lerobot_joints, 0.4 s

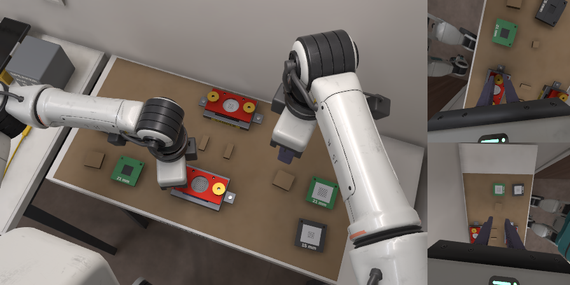R joints 129 4 -125 59 -41 89 128, 530 -60 197, -1 0 -100, -100 -6 1, 35. L joints 87 34 -79 107 -89 100 -161, 422 118 45, 0 0 -100, 81 58 0, 24. Torso joints 287. Camera 252 -98 844, 31 22 -92, 51 -86 -4
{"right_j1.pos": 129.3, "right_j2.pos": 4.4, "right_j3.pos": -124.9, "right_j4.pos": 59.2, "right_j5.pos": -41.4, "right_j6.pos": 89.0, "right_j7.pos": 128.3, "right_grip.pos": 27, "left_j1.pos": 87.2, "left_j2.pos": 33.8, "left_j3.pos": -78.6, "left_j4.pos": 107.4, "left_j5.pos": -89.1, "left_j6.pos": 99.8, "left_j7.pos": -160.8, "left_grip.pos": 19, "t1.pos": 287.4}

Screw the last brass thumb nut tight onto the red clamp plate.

{"right_j1.pos": 129.3, "right_j2.pos": 4.4, "right_j3.pos": -125.0, "right_j4.pos": 59.2, "right_j5.pos": -41.4, "right_j6.pos": 88.9, "right_j7.pos": 128.3, "right_grip.pos": 27, "left_j1.pos": 87.2, "left_j2.pos": 34.0, "left_j3.pos": -78.5, "left_j4.pos": 107.5, "left_j5.pos": -89.0, "left_j6.pos": 100.0, "left_j7.pos": -162.9, "left_grip.pos": 29, "t1.pos": 287.5}
